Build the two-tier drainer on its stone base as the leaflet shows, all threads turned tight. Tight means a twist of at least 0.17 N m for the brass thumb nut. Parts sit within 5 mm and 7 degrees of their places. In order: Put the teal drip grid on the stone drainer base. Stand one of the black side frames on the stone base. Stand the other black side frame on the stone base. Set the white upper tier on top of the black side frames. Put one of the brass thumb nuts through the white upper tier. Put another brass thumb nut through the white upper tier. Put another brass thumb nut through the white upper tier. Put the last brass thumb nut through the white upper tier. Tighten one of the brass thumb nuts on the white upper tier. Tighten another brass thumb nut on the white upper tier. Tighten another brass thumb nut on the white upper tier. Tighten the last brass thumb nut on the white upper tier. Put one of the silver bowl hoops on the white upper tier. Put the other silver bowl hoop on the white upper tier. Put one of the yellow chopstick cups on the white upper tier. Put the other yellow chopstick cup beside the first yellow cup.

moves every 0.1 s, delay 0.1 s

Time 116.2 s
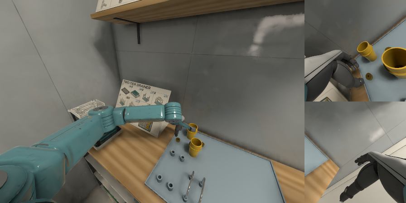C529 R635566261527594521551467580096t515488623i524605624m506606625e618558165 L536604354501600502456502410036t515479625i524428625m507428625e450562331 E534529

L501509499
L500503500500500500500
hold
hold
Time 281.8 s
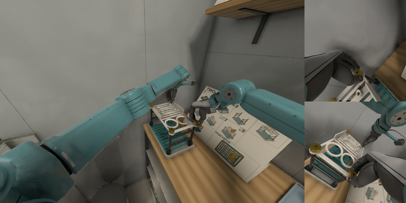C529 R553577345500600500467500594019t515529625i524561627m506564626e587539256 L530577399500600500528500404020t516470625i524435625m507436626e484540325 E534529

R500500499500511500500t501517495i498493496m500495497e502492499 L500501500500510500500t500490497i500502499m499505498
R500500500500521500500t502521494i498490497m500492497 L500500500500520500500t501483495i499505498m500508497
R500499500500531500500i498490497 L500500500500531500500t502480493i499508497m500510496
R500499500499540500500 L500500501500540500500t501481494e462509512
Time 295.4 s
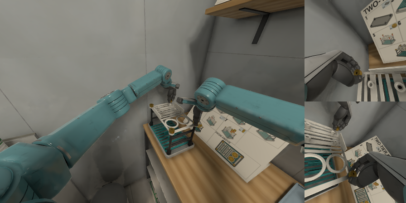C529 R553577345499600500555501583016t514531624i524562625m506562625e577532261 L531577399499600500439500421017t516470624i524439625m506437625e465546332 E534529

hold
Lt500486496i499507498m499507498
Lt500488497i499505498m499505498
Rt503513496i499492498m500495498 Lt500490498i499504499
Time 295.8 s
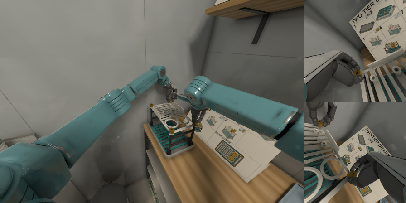C529 R553577345499600500574501568016t514531624i524562625m506562625e570532263 L530577399500600500423500437016t516470624i524439625m507438625e465545332 E534529

Rt501505499i500497499m500498499 Lt500497499i500501499m500502499
Rt500499500i500501500m500501500 Lt501500500i500499500m501500500
R501499500500498500500t500499500i499502500m500501500 L501499500500499500500t500501500i500499500m501499500
R501498500500495500500t500498500i499502500m500502500e505495498 L501498500500496500500t500501500i500498500m501498500
R500498500500488500500t500498500i500502500m500503500 L500498499500488500500t500502500i500497500m500497500
R500499500500479500500t500495500i500507500m500506500 L499499500500479500500t500505500i500493500m500494500
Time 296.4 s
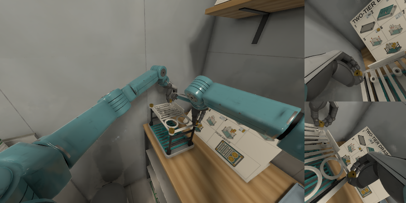C529 R553577345499600500572501569020t514528624i524563626m506564625e571531263 L531577399500600500424500436020t516473624i524438625m507436625e466545332 E534529

R500500500500469500500t501495500 L500501500500468501500i500493500
R500501500500461500500t501497500 L500501500500460501500t499503500m500496500e508496498
R500500499500457501500 L501500500500457500500
R500500499500456501500m501501500 L500499500500457499500
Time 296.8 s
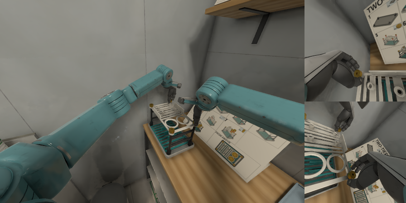C529 R553577345500600500536500593032t515523624i524570626m506570625e581532259 L530577398499600500459500409031t516477624i524431625m507431625e466546332 E534529

R500500500500459500500 L500500500500459500500
R501501501501462500500 L500500500500462500500
R501500500501472500500e501507500 L500500500500472500500
R501500500
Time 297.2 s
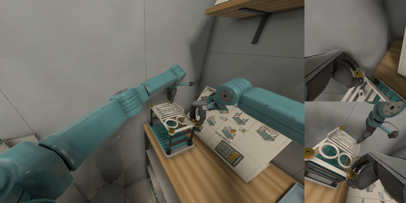C529 R553577345500600500477500597032t515523624i524571626m507570625e587538256 L531577399500600500517500401032t515477624i524430625m507430625e480541327 E534529

R499500500500497500500 L500500500501497501500
hold
Rt500501500i500498500 L501501500500500500500t500499500m500501500
Rt500505500i500494500m500495500 L501501499t500494500i500504500m500505500
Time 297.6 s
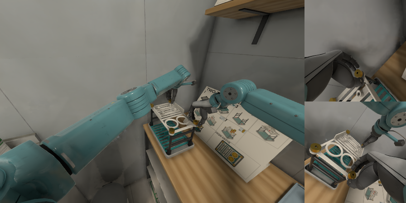C529 R553577346500600500466500594032t515523624i524571626m507571625e588539256 L531577399500600500529501404032t515477624i524430625m507430625e486539324 E534529

R500502500i500494500 L500502500
Rt500505500i500493499 L499502500500501500500t500495500i500504500m500505500
Rt500504500i500493499m500495500 Lt500495500i500504500m500506500
R500500500500501500500t500504500i500494500m500495500 Lt500496500i500504500m500501500
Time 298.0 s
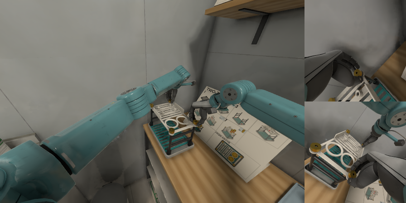C529 R553578346499600500466500594022t515528624i524564626m507566625e587539256 L531577399500600500528500404023t515472624i524434625m507434626e485540325 E534529

Rt500499500i500501500 L500500500500501500500t500501500i500504500
Rt500502500i499499500m499500500 Li500505500
R500500500500501500500t501509497i499496498m500497498 Lt500494498i499502499m499505498
R500500499500507500500t502516495i499492497m500494497 L501500500500507500500t501486496i499505498m499508497
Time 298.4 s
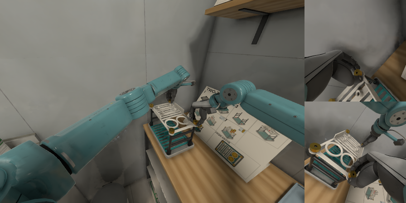C529 R553578346499600500467500594020t515528625i524562626m507563626e587539256 L530577399500600500527500404020t516471625i524437626m507435626e484540325 E534529

R501500500500516500500t502514496i499493498m500495498 L501500499500516500500t501485496m499508497
R500500500500527500500i498493498m499494498 L500500500500527500500
R500500500499537500500 L500500500499537500500i499505499
R500500500499543500500i498492498e483484508 L500500500499543500500t499488497e464507511
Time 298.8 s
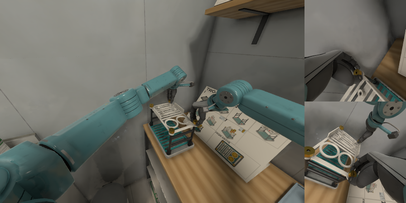C529 R553578345499600500488500599017t515531624i524562625m506563625e588537256 L531578399499600501505501400017t516469624i524438625m506436625e476544329 E534529

R500500500500545500500t502514496i499491497 L500500500500544499500t499486496i499506498m500508497
R500500500500545500500m500494498 L500500500500544499500t500485495m500509497
R500500500500545500500t502515495m500493497 L500500501500545500500t500483495i498507498
R500499500500534500500t502516495i498491497 L500500501500534500500t500482494
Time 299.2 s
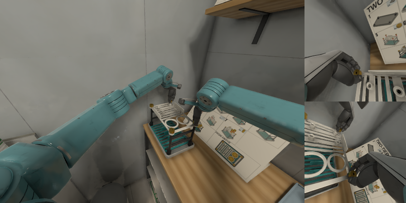C529 R553578345499600500543500590016t515531624i524561625m506562625e578532260 L531577398500600500452500412016t516469624i524439625m506437625e464546332 E534529

Rt502517495 L501499501500516499500
R501500500500503500500i498490497m500493497 L501500500500504500500i499506498
hold
Rt502516495i498491497 Lt499483495
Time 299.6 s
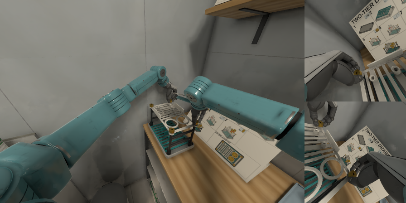C529 R553577345499600500573500568016t515531624i524561625m506562625e570532263 L531577398500600500422500437016t517469624i523439625m506438625e465545332 E534529

Rt501508498i499496499m500497499 Lt499492498i499503499m500504499
Rt500499500i500501500m499500500 Lt500501500i499500500m500501500
R500499500500499500500i500501500m500501500 L500499501500498500500i500499500m500499500
R500498500500497500500t500499500i500502500m500502500 L500498501500496500500t500501500i500498500m500498500
R500498500500491500500t500499500i500502500m500503500e509495496 L500498500500491500500t500501500i500497500m500497500
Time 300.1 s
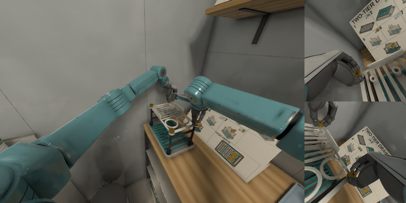C529 R553577345499600500573500568019t514529624i525562626m506563625e570532263 L531577399500600500423501437019t516472625i523438625m506437626e465545332 E534529

R500498500500483500500t500497500i500503500m500504500 L500499500500483501500t500502500i500496500m500496500
R500500499500473500500t500494500i500507500m500505500 L500500500500473501500t499505499i500494500m500494499
R500501500500463500500i499506500m500504500 L500501500500463500500t499504500m500495500
R500500500500458500500t501497500m501503500 L500500500500458500500i500496500
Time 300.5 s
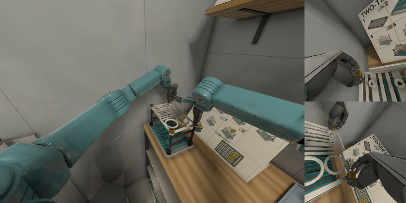C529 R553577346500600500555500584026t514526624i525566626m506567625e577531261 L531577399499600500440500420026t516474625i523434625m506433625e465546332 E534529

R500499500500456500500t501500500 L501499500500456500500
R500500500500458501500 L501499500500458500500m501500500
R501500500500461501500e509511496 L500500500500461500500
R500500500500467500500 L500500500500467500500
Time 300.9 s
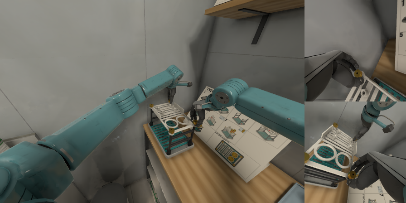C529 R553577346500600500496500600032t515523624i524570626m507570625e587536257 L531577399500600500498500400032t516477625i523430625m506430626e474544329 E534529

R500500500501481500500 L500500499501481500500
hold
L499501500500499500500
hold
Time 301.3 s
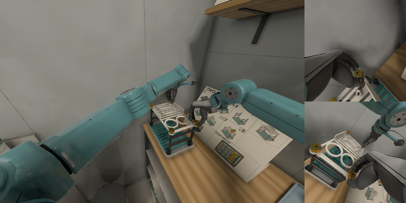C529 R553577345499600500466499594032t515523624i524570626m507570625e587539256 L530577399500600501528501404032t516477625i523430625m507430625e484540325 E534529

hold
R501502500t500504500i500496500m500497500 L501501500t499495500i500502501m500504500
R500503500t500505500i500494500m500496500 L500502500500501500500t499494500i500504501m500505500
Rt500505500m500496500 Lt500494500i500504500m500505500
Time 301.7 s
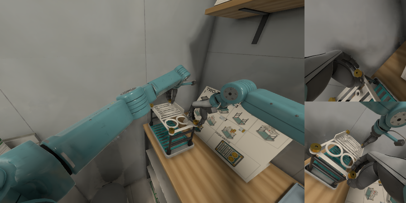C529 R553577345499600500466499594028t515525624i524568626m507569625e588539256 L531577398500600500528500404029t515475625i523431626m507432625e485540324 E534529

Rt500504500i500494500m500496500 Lt500494500i500507500m500505500
R500500500500501499500t500504500i500494500m500496500 Lt500495500i500507500m500506500
Rt500499500i500494500m500496500 L500500500500501500500t500497500m500501500
R500500500500501500500i500499499m500495500 Lt500495498i500502498m499503498
